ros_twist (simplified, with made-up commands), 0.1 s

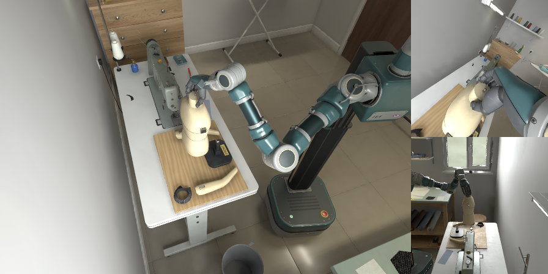R -3 -716 431, -1 -29 -96, -86 -49 16, 42, tips 15 18 124, 21 72 125, 4 77 126, -13 71 122, -28 71 109. Base. Camera 729 -730 1102, -63 5 -78, 7 100 1

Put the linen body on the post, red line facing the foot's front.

twist: {linear: {x: -0.053, y: 0.169, z: -0.012}, angular: {x: 0.00, y: 0.00, z: 0.00}}
gripper: {position: 0.027}
thumb: {thumb_x: 0.000, thumb_y: 0.000, thumb_z: 0.000}
index: {index_x: 0.000, index_y: 0.000, index_z: 0.000}
middle: {middle_x: 0.000, middle_y: 0.000, middle_z: 0.000}
ring: {ring_x: 0.000, ring_y: 0.000, ring_z: 0.000}
little: {little_x: 0.000, little_y: 0.000, little_z: 0.000}
cmd_vel: {linear: {x: 0.000, y: 0.000}, angular: {z: 0.00}}
